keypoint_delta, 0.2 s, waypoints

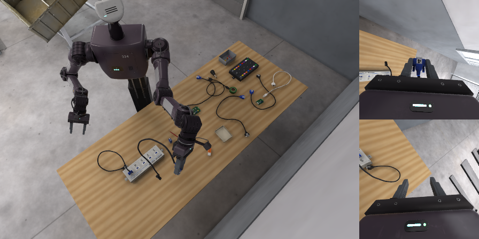R -640 1146 542, -30 76 -57, -90 -42 -9, 58. L -19 871 236, -23 73 -65, -40 -68 -62, 33. Base. Camera 1505, -2 88 48, 100 2 0

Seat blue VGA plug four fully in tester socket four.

R487504497503501500502502500 L482498495515523521490478481 B515465447
